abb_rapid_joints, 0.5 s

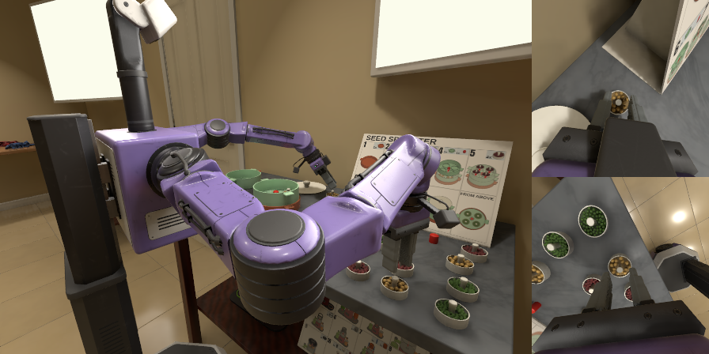R joints 116 102 72 111 -50 -122 -26, 375 -511 77, 0 0 -100, -98 21 0, 32. L joints 99 -8 52 33 -24 -52 -9, 713 -82 66, 36 -45 -82, -78 -63 1, 32. Torso joints 644. Base. Camera -106 -715 396, 58 76 -28, 79 -61 -4
T_ROB_R: MoveAbsJ [115.9,102.3,71.8,110.9,-50.2,-122.4,-26.4], vmax, fine, tool0;
T_ROB_R: g_MoveTo 32.2;
T_ROB_L: MoveAbsJ [99.4,-8.5,52.4,33.4,-24.1,-52.4,-9.4], vmax, fine, tool0;
T_ROB_L: g_MoveTo 31.7;
Set_torso [644.3];
Set_base [0.0,0.0,0.0];

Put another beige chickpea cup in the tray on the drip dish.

T_ROB_L: MoveAbsJ [96.8,-9.2,51.6,32.1,-24.5,-50.4,-11.0], vmax, fine, tool0;
